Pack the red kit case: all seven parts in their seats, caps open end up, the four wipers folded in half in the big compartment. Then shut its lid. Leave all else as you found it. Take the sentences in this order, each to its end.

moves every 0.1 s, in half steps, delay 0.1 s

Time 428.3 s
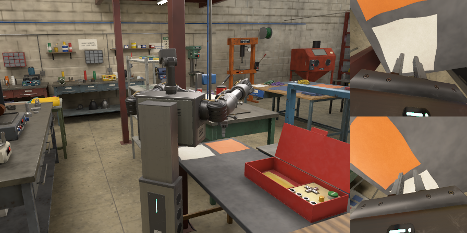C515 R585665733500600500493500400025e609569682 L538665736500600500493500400024e482573740

hold
hold
hold
hold
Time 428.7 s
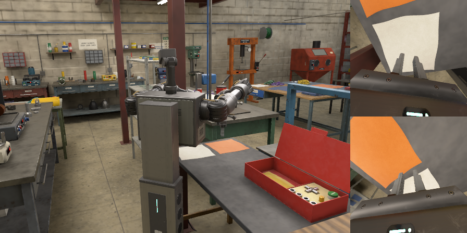C515 R584665734500600500494500400025e608569683 L537665736500600500494500400024e481573740

R492500494500506500531 L494500504500506500531
R487500485499514502500 L490500508501514503500
R479502477500522504500 L484502515500522504500
R474502475500528504500 L483504519500526504500
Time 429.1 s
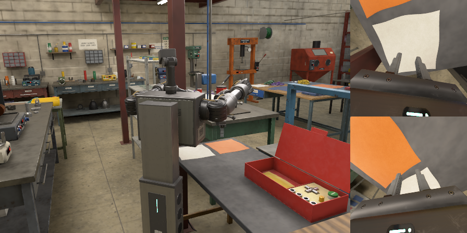C515 R583665732499600500490500401044e609569683 L536665737499600501489500401044e480572740

R469504472500530504500 L480506520500530504500
R466506473501530503500 L479506521501530503500
R464508473501530503500 L482506520501530503500
R463508474500530504500 L485508519503530503500
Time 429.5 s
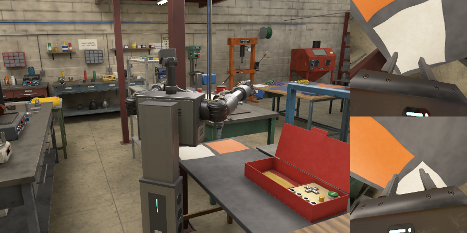C515 R577666727497600501469500405056e612571681 L532666741496600501470500405055e479571741

R463508474500530504500 L485510518502530505500
R463510474501530503500 L485510518503530503500
R461512475501528503500 L487510518501530503500
R459512479503528503500 L487512518501530503500
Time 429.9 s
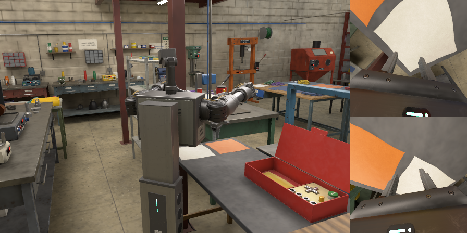C515 R570668722495600503450500414056e613574681 L529668745494600504450500413055e479571741

R456514480501530503500e491514509 L488514517501530503500
R456516480501530503500e483510514 L489516515502530501500
R454516481502530501500e482514516 L489516515502530501500
R454518481502530501500e479520517 L489518515502530501500
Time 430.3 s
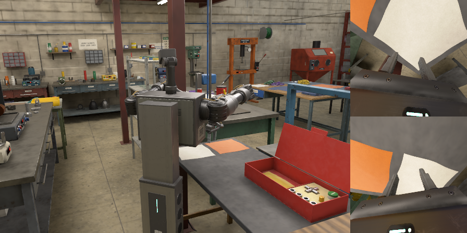C515 R561671718494600505433500426056e611577683 L527671748494600506433500426055e478571741

R453518483500530500500 L490518513500528500500
R452520485500530500500 L491520511500530500500
R451524487500530500500 L491524511500530500500
R449530488499530502500 L491530511500530500500
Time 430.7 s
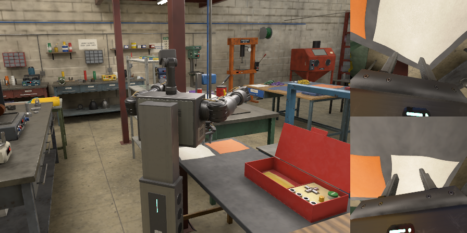C515 R552675714495600507419500442056e605581687 L525675751495600507418500442055e477572742

R448534489500530500500 L492534512500528500500
R449540492500528500500 L491540511500528500500
R456542495500524500500 L493542510500524500500
R468540498500518500500 L495540511500518500500
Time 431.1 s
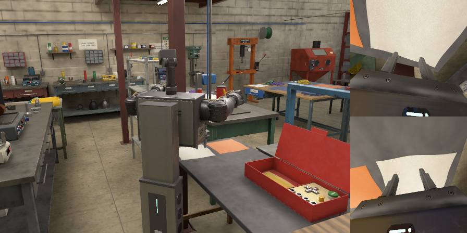C515 R541682712497600508408500460056e597588692 L523682753496600508408500460055e476576743

R480534500500512500500 L499534506500512500500
R489526499500506500500 L498526504500508500500
R496514500500504500500
L500504500
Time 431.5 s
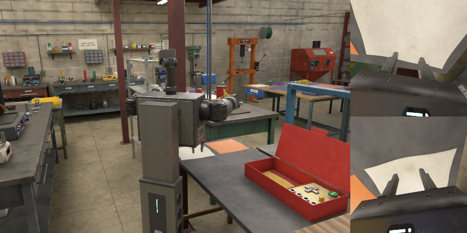C515 R536689712498600508405500469056e591595694 L522689755497600508405500470055e477581743

L500500500
hold
R500500500
R500504500 L500502500
R500510500498500499500 L498508499498500499500
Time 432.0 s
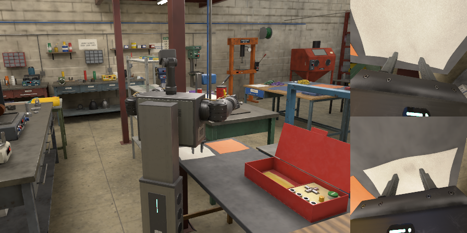C515 R536689712498600508405500470056e591595694 L522690755497600508405500470055e477581743

R500516500494498499500 L498516499495498498500
R500518500492498499500 L499520502493498497500
R500520500 L499520502
R503518499496500498500e490506502 L500518500496500498500
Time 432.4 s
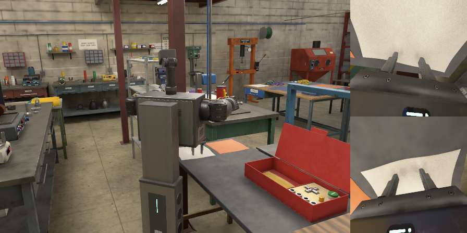C515 R536693712498600504405500469056e590597695 L522693755499600505405500469055e476583744

R503516499 L501514498
R500512500 L501510498
R498510499 L499510497
R500506500 L500506500
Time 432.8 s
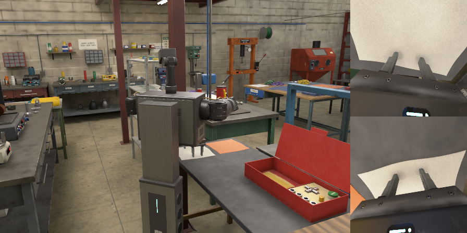C515 R536696712499600503405500469056e589599695 L522696755499600504405500469055e476586744

hold
hold
R500504500500500500490 L500504500500500500490
R500504500500500500490 L500504500500500500490
R500504500500500500490 L500504500500500500490
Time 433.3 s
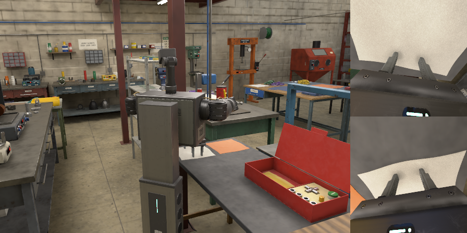C515 R536696712499600503405500469055e589599695 L522696755499600504405500469055e476586744

R500504500500500500490
R502504501500500500490 L502504501500500500490
R502504501500500500490 L502504501500500500490
R502504501500500500490 L500504500500500500490
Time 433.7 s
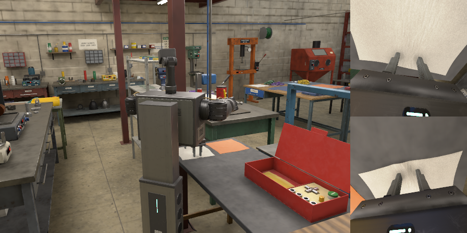C515 R536696712499600503405500469037e589599695 L522696755499600504405500469045e476586744

R502504501500500500490 L499504502500500500490
R502504501500500500490 L499504502500500500490
R502504501500500500490 L502504501500500500490
R500504500500500500491 L500504500500500500490
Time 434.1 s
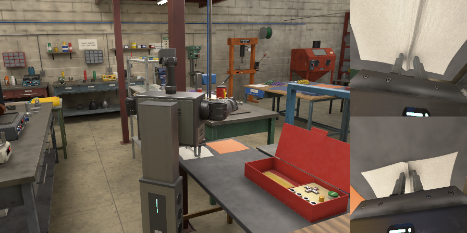C515 R536696712499600503405500469018e589599695 L522696755499600504405500470020e476586744

R500504500500500500491 L500504500500500500491
R500504500500500500495 L500504500500500500491
R500504500500500500495 L499504502500500500495
L499504502
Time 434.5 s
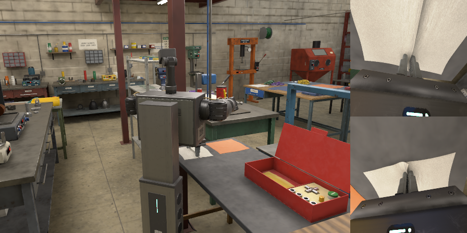C515 R536696712499600503405500469003e589599695 L522696755499600504405500470003e476586744

hold
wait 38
R500490500 L497490501
R500476500500502500500 L497474501
R500456500 L500454500
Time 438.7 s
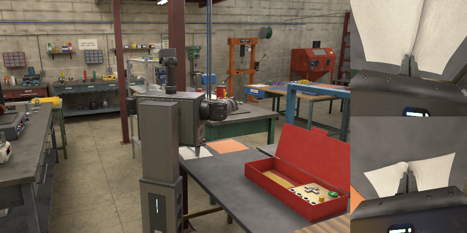C515 R536695712499600503405500469003e589599695 L522695755499600503405500470003e476586744

R502442496 L501442498
R503434497500498500500 L502434496
R506436496 L502436495500498500500
R512438499498492499500e513444495 L501438494500492500500e494472499
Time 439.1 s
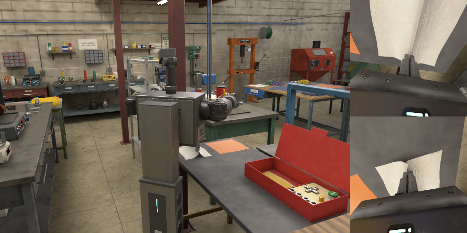C515 R536685711499600503405500470003e590591695 L522685755499600504405500470003e474577744

R520440500498488499500e512430492 L499440493497488501500e491454496
R524442500498482499500e514422489 L498442490498484499500
R529442500498480499500e516432485 L499442488498480499500
R532444502498478499500 L500444487498478499500
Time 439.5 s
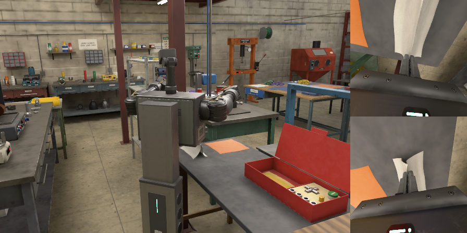C515 R540672712499600502407500462003e593578693 L522672754499600503407500463003e472568744

R534446507498476499500 L500444491498476499500
R534448511498476499500 L500448491498476499500
R532450512498474499500 L497450492497474501500
R531452514498474499500 L498452490500474500500
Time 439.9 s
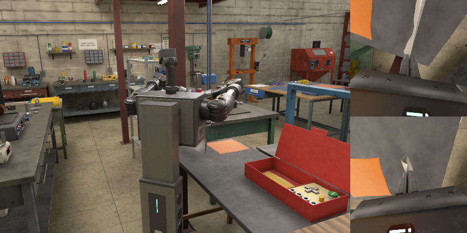C515 R547661713499600501415500447003e598568689 L522661751499600502415500448003e468561743

R533456515498474499500 L498456490500474500500
R533460515498474499500 L501462489500474500500
R530464516498474499500 L501464489498474499500
R530466520501474498500 L501466489498474499500
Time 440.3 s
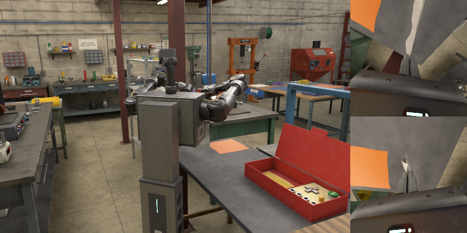C515 R553652716499600500426500433003e602561685 L522652749499600501426500433003e466556742

R528468520501474498500 L499468488500472500500
R528470520500474500500e502470486 L501470487500472500500
R527472519498474499500 L501470487500474500500
R524474520500476500500 L503476488500478500500
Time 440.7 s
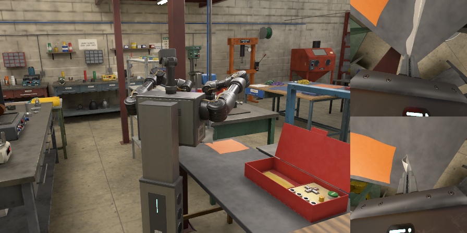C515 R559645720500600500440500420003e603555682 L522645747500600501440500420003e465553741

R519480517500480500500 L502480490500482500500
R516486514501486498500 L501486492500486500500
R511490509501490498500 L502490496500488500500
L501496498
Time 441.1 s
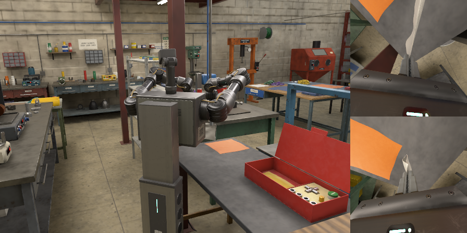C515 R563641723500600500452500412003e603552681 L523641745500600501452501412003e464551741

R502498501500498500500
hold
hold
hold
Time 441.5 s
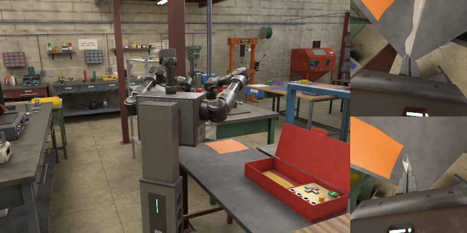C515 R564640724500600500454500411003e603551681 L523640744500600501454500411003e465551741

hold
B500500497
B500500490
B500500481
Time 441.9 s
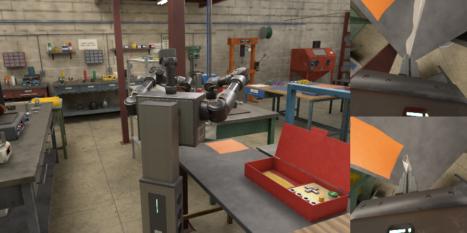C515 R564640724500600500454500411003e603551680 L523640744500600501454500411003e465551741

B500500471
R505500498 B500500463
L503498497 B500500455
B500500448
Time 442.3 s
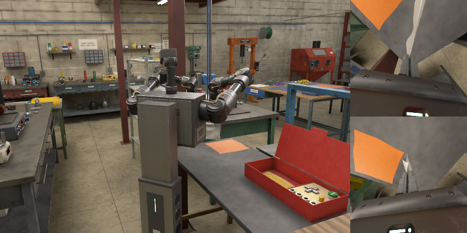C515 R572640718500600500447500415003e608551671 L533640741500600501447500415003e474551742

R501500498 B500500441
B500500436
B500500430
R502500496 L501500498 B500500426
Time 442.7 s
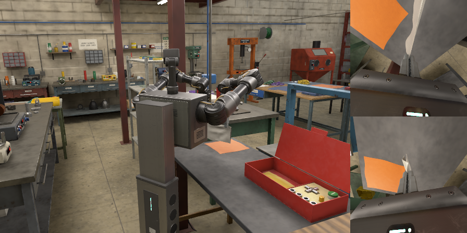C515 R588640702500600500434500425003e615551650 L554640732500600501434500425003e496551742

B500500421
B500500418
B500500417
B500500417
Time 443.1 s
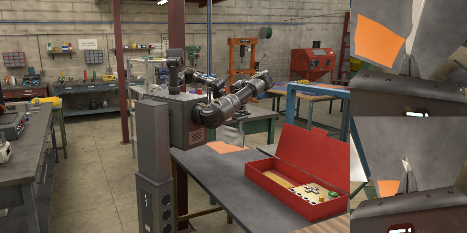C515 R606640676500600500418500442003e620551620 L579640714500600501418500442003e525551737

B500500416
B500500418
B500500419
B500500422
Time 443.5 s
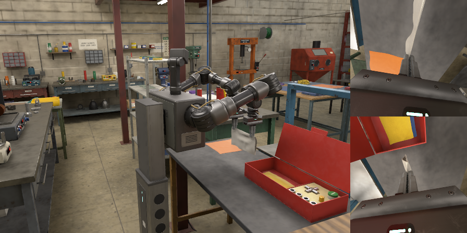C515 R617640646500600500407500464003e617551587 L600640689500600501407500464003e554551725

B500500425
B500500430
B500500436
B500500443
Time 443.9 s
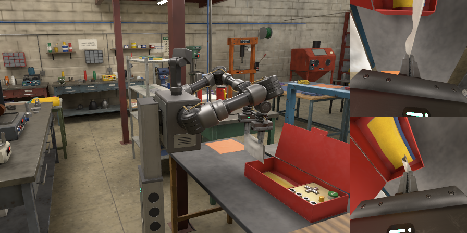C515 R620640616500600500401500486003e607551559 L613640662500600501401500486003e576551707

R499498502 B500500450
B500500457
B500500465
R498500504 L500500504 B500500473
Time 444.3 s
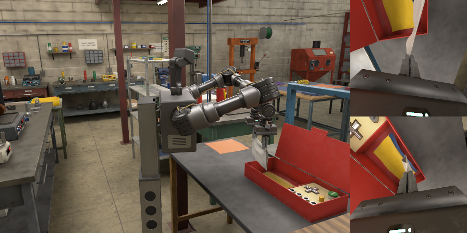C515 R619640596500600500400500501003e597551542 L619640642500600501400500501003e589551693

B500500482
B500500491
R501500503 L498500504
hold
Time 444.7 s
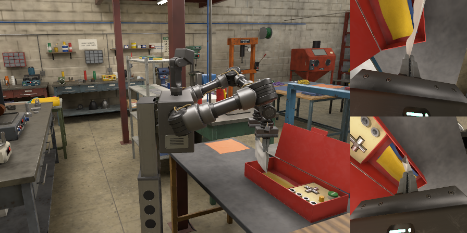C515 R617640589500600500400500507003e592551536 L620640635501600501400500507003e593551687

hold
hold
R501500498
R512500497499496497500 L505500498501496498500
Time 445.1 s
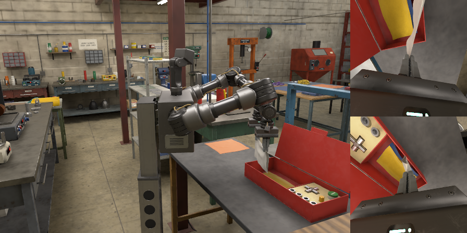C515 R617640589500600500400500507003e593551536 L620640635501600500400500507003e593551687

R528500495500490496500 L512500497500490496500
R545498494501484492500 L520500494499484493500
R554500492501480489500 L526500492500482491500
R559500492501480489500 L529500489501480489500
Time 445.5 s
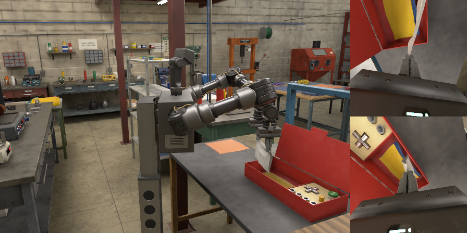C515 R622640589503600500400503501003e593552537 L622640634503600500400503501003e594551686

R561500492501482489500 L531500490502480490500
R562500495501482489500 L530500492501482492500
R561500497501482489500 L532500493501482489500
R561500497501484489500 L535500492501484489500
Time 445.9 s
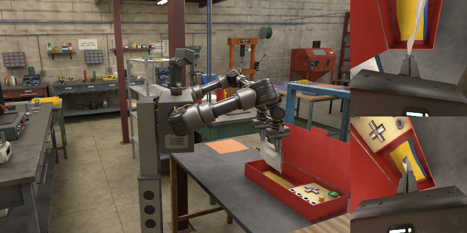C515 R635640587510599502401510487003e593553538 L628640632509600502401510487003e594552683

R560498499502484490500 L536500492502484490500
R560500499502486490500e503504517 L538500493502486490500
R560502499502486490500 L540502494502486490500
R559508501502488490500 L539508496502488490500
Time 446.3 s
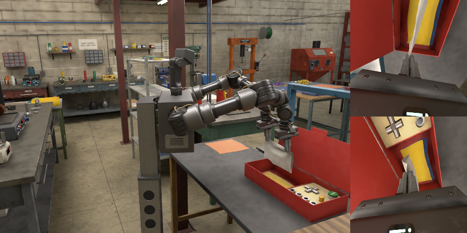C515 R647640587516599504404517476003e594554541 L636640631516599505404517476003e595553678

R556514503502488490500 L538514498502488490500
R556522503502490490500 L540522499502490490500
R554528503501492492500 L538528498503492493500
R547536504501494494500 L537534501502494495500
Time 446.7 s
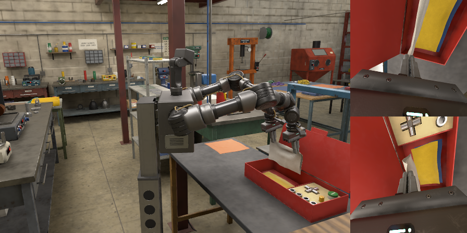C515 R659643587522597508408523468003e596558545 L644643630522597508408523469003e595557672

R539542507502494495500 L532542502502496496500
R528548506 L526548505
R520550505 L518552504
R514548504 L514548504
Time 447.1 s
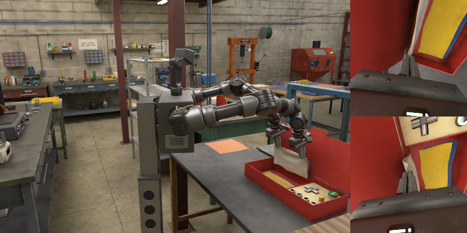C515 R667651588524596510410526465003e599567550 L651651631524597510410526466003e597564668

R507542503 L507542503
R504532502 L504532502
R502522501 L500522500
R500512500 L500510500
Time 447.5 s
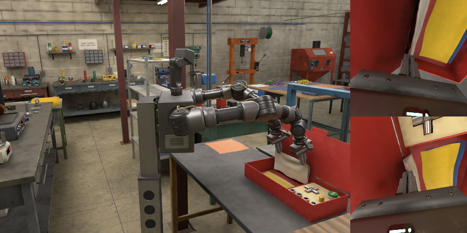C515 R669660589524596510410526465003e600574553 L653660631524597510410526466003e598570667

hold
hold
hold
L499500502
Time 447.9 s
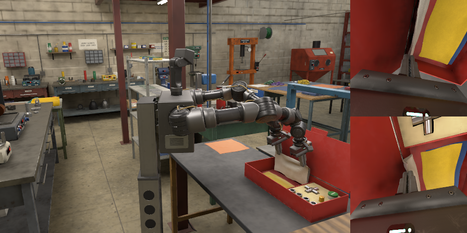C515 R669662589525596510410527465003e600575553 L653662631524597510410526466003e598571667

hold
R498502499 L498504499
R495510498 L495510498
R486518496 L487518494
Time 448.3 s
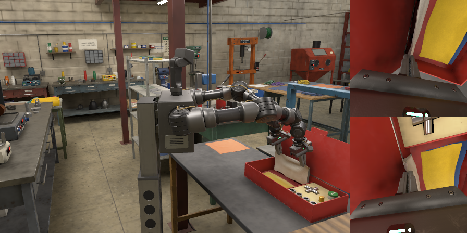C515 R669662589525596510410527465003e600575553 L653662631524597510410526466003e598571667

R479524493 L479524493
R474524490499500502500 L472524489
R468524488498500504500e499498478 L467522490499498502500
R466522489498500504500 L466522489498498504500
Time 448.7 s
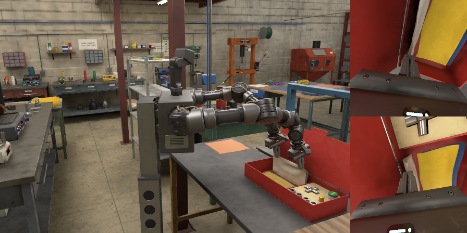C515 R666667587524597510410526465003e600576549 L649666630524597510410526466003e599574667

R466522489498500504500 L467524490498500505500
R468524488498500505500 L470524489498500505500
R470526489498500505500 L470526489498500505500
R470528489499500506500 L468528488498500505500
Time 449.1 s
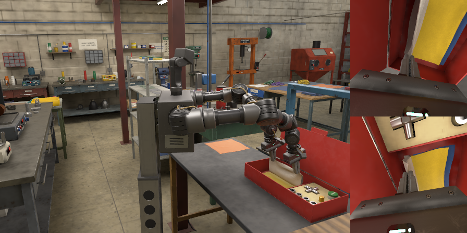C515 R659671585522597508409523465003e600576544 L643671628521597509409523465003e599576668

R470526489499500506500 L470526489498500505500
R470526489498500505500 L470524489498500505500
R467526490498500505500 L468526488498500505500
R467526490498500505500 L467528490498500505500
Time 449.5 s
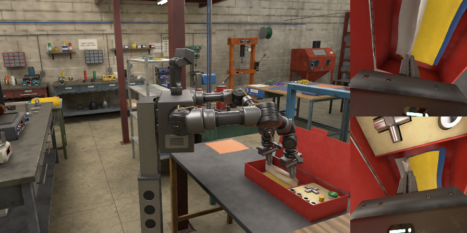C515 R653677583518598507408519465003e600579541 L637677625518598507408519465003e600579668

R470526489498500505500 L470526489498500505500
R470526489498500505500 L470526489498500505500
R470526489498500505500 L470526489498500505500
R472524489498500505500 L471526491
